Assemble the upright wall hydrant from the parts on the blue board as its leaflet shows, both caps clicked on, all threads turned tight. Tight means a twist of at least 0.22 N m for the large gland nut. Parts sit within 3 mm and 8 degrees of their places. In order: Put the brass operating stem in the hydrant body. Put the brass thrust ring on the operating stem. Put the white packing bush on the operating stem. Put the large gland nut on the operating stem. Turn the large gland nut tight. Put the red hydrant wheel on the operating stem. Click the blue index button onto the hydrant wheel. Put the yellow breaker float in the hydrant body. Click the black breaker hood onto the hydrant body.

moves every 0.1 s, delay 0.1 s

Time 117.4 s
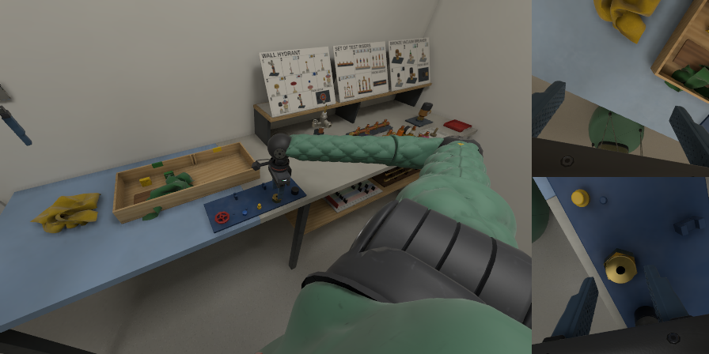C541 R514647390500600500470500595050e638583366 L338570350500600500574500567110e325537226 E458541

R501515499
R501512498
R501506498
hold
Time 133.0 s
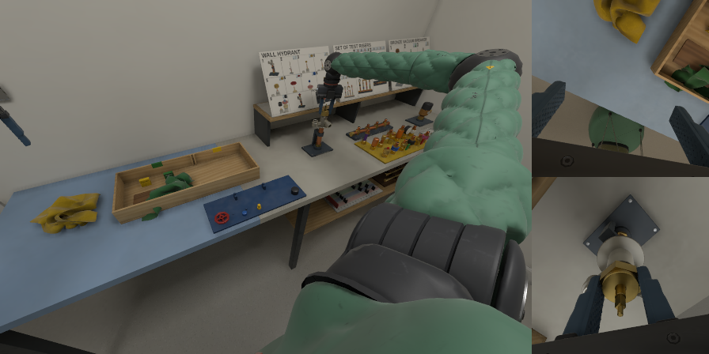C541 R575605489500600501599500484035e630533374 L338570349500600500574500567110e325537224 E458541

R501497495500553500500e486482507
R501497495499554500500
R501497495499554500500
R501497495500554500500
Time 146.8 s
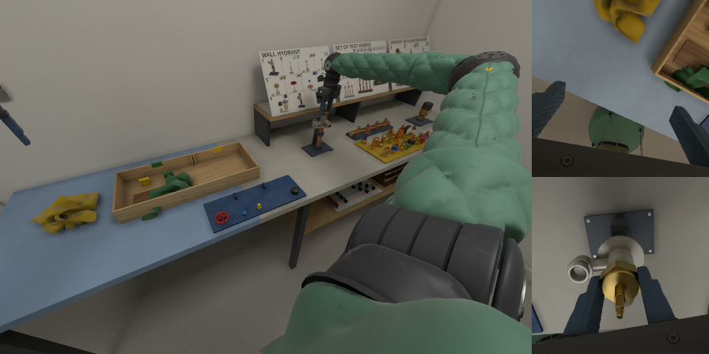C541 R575606489500600500588500548035e630534374 L338569349500600500574500567110e325537224 E458541

R502497495500553500500
R501497495500554500500
R501497495500549500500
R501497495500531500500
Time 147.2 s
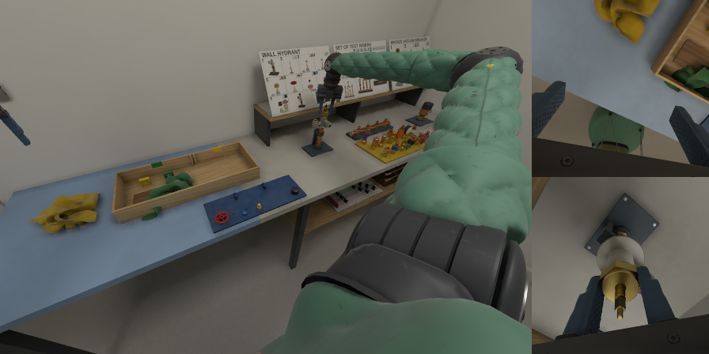C541 R575606489500600500596500471035e629532374 L338569349500600500574500567110e325537224 E458541

R501497496500513500500
hold
hold
R501497496500502500534
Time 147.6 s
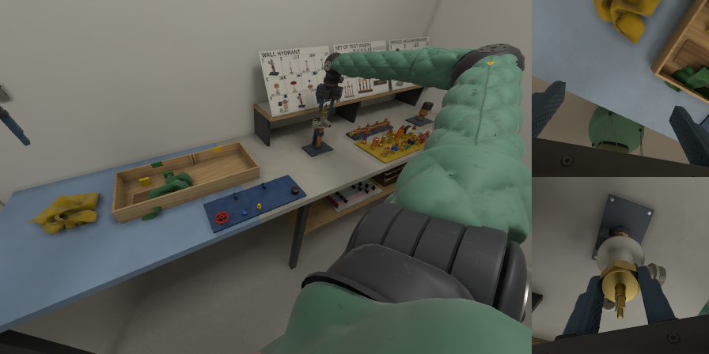C541 R575606489500600500585500448035e629531374 L338569349500600500574500567110e325537224 E458541

hold
hold
hold
R502496497
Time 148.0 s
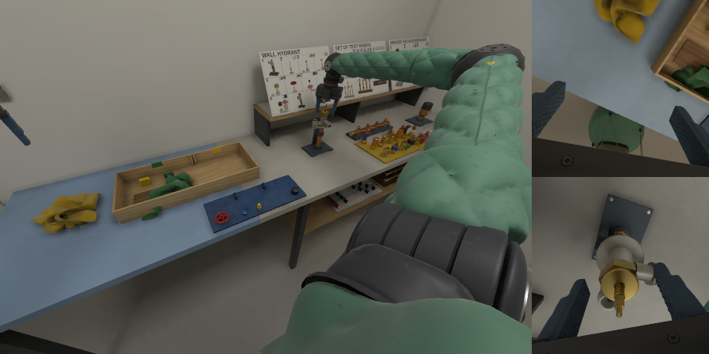C541 R575605489500600500585500447069e629531374 L338569349500600500574500567110e325537225 E458541

R502486497
R501473497
R499462496
R496459491
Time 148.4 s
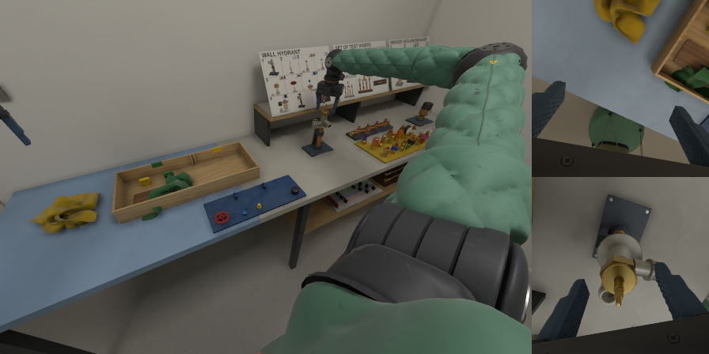C541 R575601489500600500584500446069e629530373 L338570349500600500574500567110e325537225 E458541

R484472479500501500500
R473490466
R468504460499501499500
R467511460
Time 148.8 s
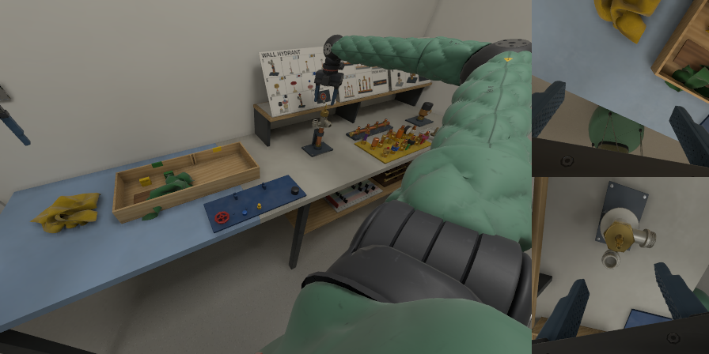C541 R568590481500600501584500446069e633529371 L338569350500600500574500567110e325537225 E458541

R467515459
R469516459500501501500
R468515459e499500501
R468516459e495491503
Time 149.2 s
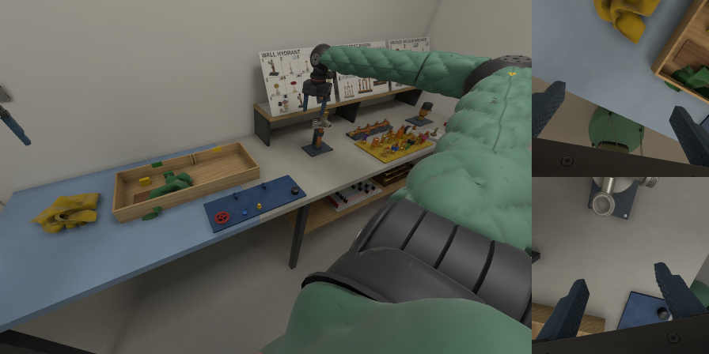C541 R553596465501600500583500445069e637537369 L338570350500600500574500567110e325537225 E458541

R468514459e492488505
R467516459499501500500e490489507
R467516460e489488508
R466516461
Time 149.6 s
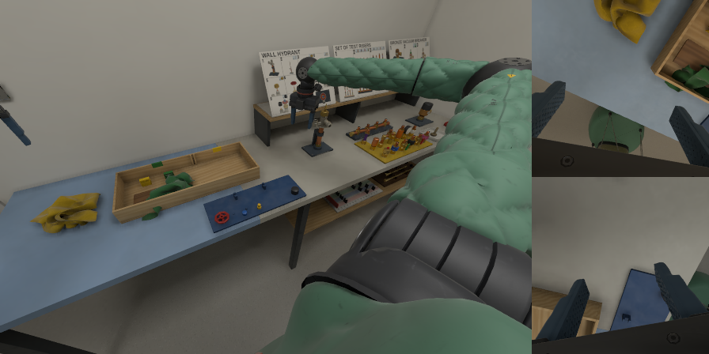C541 R538603449501600500583500444069e636536369 L338569350500600500574500567110e325537225 E458541

R467516461
R466516460
R466516460
R466515461500501501500
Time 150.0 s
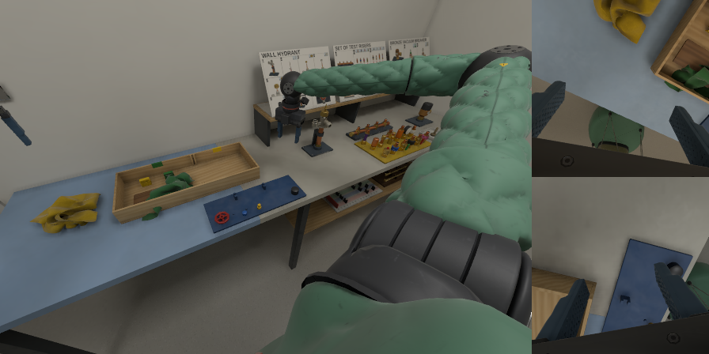C541 R524612433501600500583499444069e632530372 L338570350500600500574500567110e325537225 E458541

R466516461
R465516461
R465516461
R465516461
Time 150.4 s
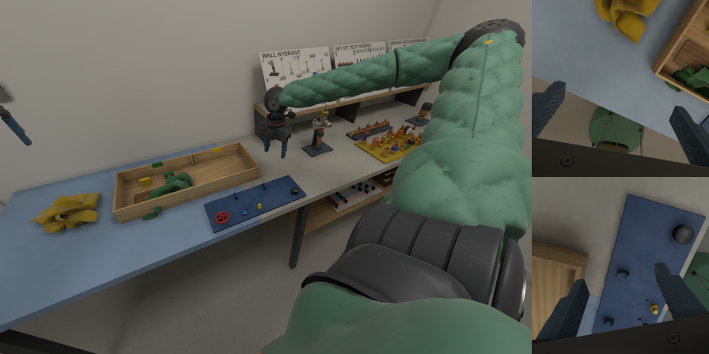C541 R509619417501600500582500443069e621519377 L338570350500600500574500567110e325537225 E458541

R466515462
R465515462500501501500
R465515462e447486521
R465516462e444488520
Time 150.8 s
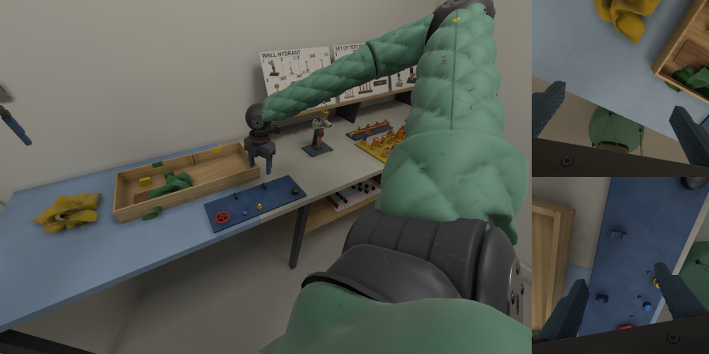C541 R495627401501600500582500442069e604509384 L339570350500600500574500567110e326537225 E458541

R465516462e441491519
R465516462e439493518
R465516462e437496517
R465516462500501500500e436499515
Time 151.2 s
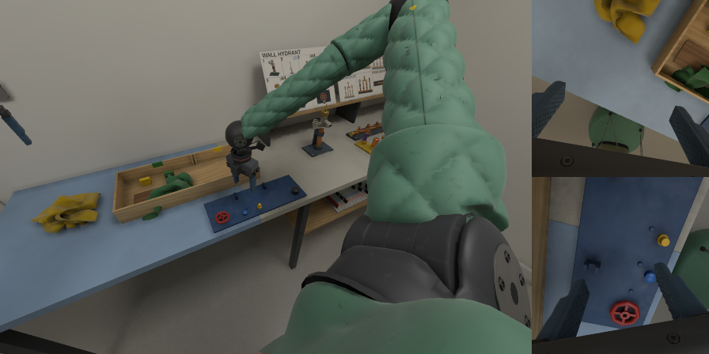C541 R480634385501600500581500442069e582504391 L339570350500600500574500567110e326537225 E458541

R466515463e438502513
R468514466e441504510
R475510474e453504507
R483507481e466505505
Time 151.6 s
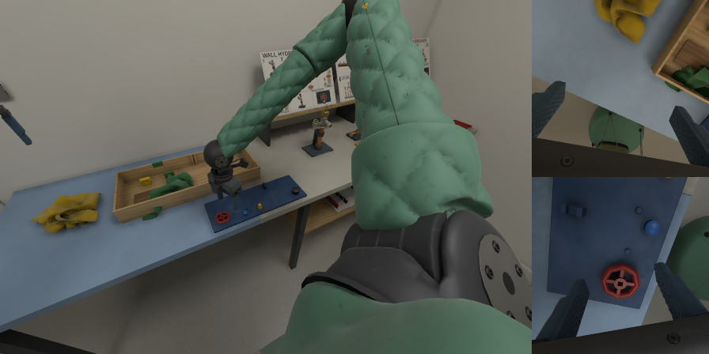C541 R466641370501600500581499441069e558503396 L339570350500600500574500567110e326537226 E458541

R492503490e481505503
R498500496500500501500e490504502
hold
hold
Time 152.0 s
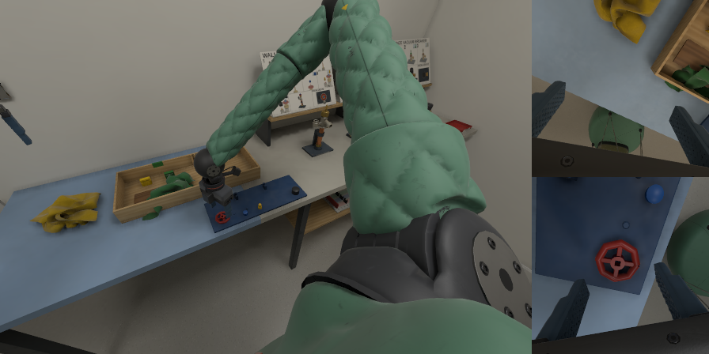C541 R462644365501600500581500441069e550503396 L339570350500600500574500567110e327537225 E458541

hold
R500499499
R500499500
R500500501
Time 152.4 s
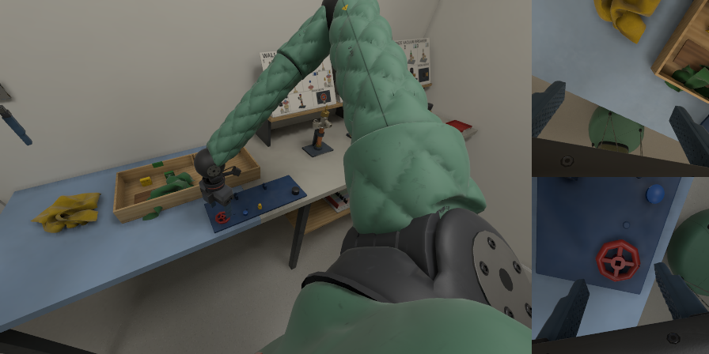C541 R462644365500600500581500441069e550503396 L339570350500600500574500567110e326537226 E458541

hold
hold
hold
R500506499
R500514499
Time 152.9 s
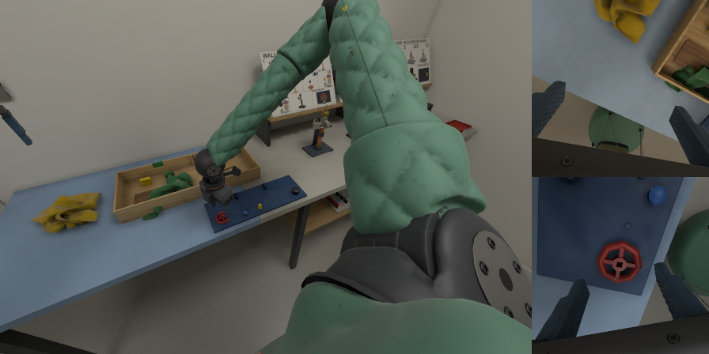C541 R462644366500600500581500441069e550503397 L339570350500600500574500567110e326537225 E458541

R500518499
R500518499
R500517499
R500512499
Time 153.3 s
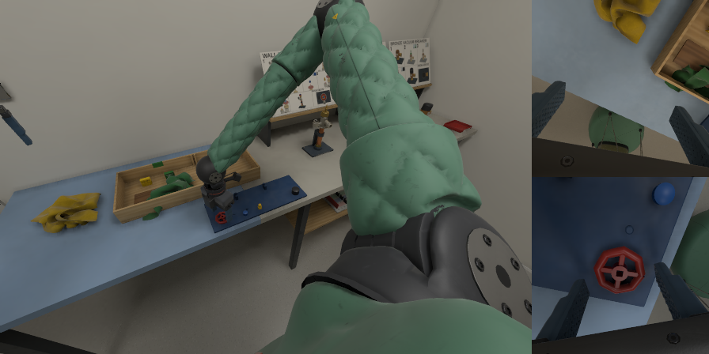C541 R461652366500600500581500441069e546508398 L339570350500600500574500567110e326537226 E458541

R501506498
hold
hold
hold
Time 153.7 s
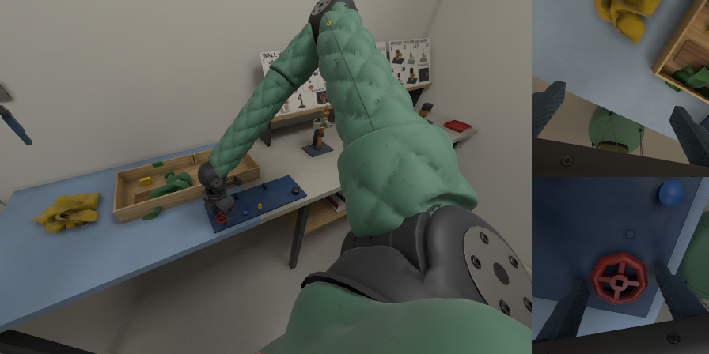C541 R462655366500600500581500441069e544510399 L339570350500600500574500567110e326537225 E458541

R500499499500500500460
R500499499500500500460
R500499499500500500460
hold
R500498499500500500460
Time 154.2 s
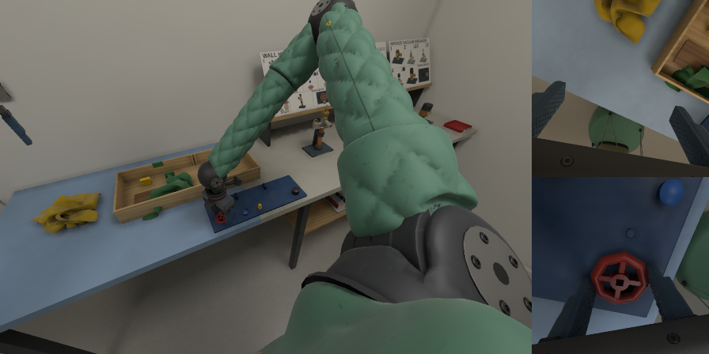C541 R461655366500600500581500441054e544510399 L339570350500600500574500567110e326537225 E458541

R501498499500500500490
R501497499500500500490
R500487499500500500490
R501475500
R507466506
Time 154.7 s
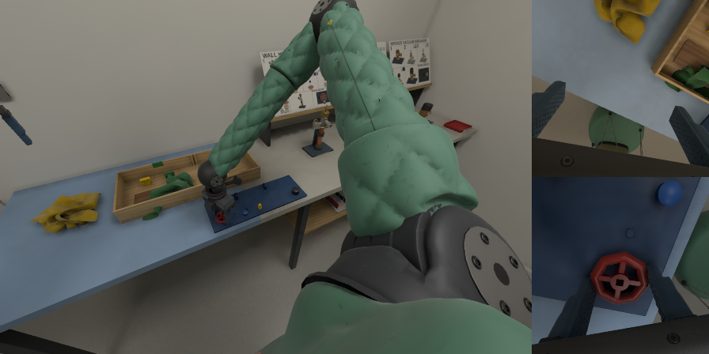C541 R461653366500600500581500441054e545509398 L339570350500600500574500567110e326537225 E458541

R515463514
R524470524
R532477532e550502494
R534482535e551508494
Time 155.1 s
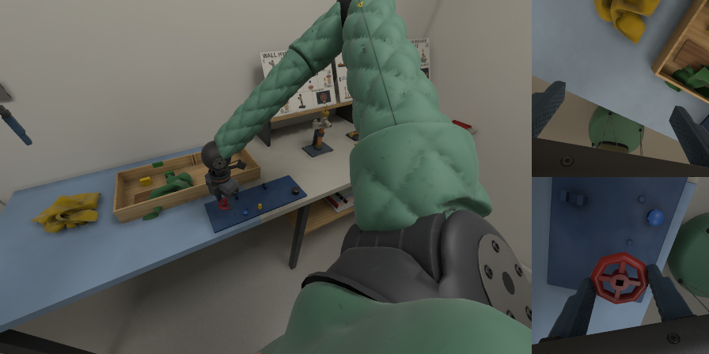C541 R467640372500600500581500441054e561502395 L339570350500600500574500567110e326537226 E458541

R535482537501501500500
R534481536
R533481534
R534480535500501499500
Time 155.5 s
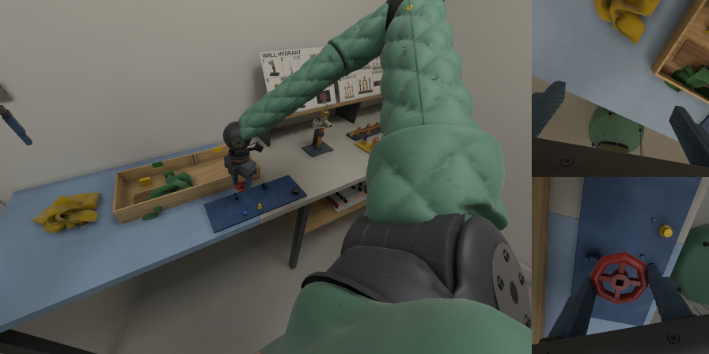C541 R481632388499600500580501441054e586504390 L339570350500600500574500567110e326537225 E458541

R535480536
R535480536
R534481536e532516489
R534481535501501499500e529517489
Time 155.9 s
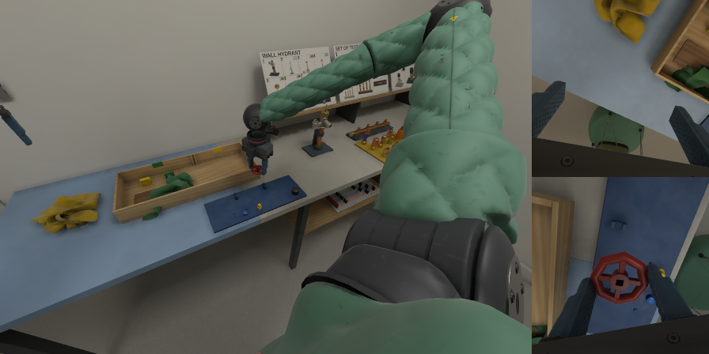C541 R496624403499600499580500440054e607510383 L339570350500600500574500567110e326537225 E458541

R535480536e526517489
R535479536
R535480535
R536480536501501499500
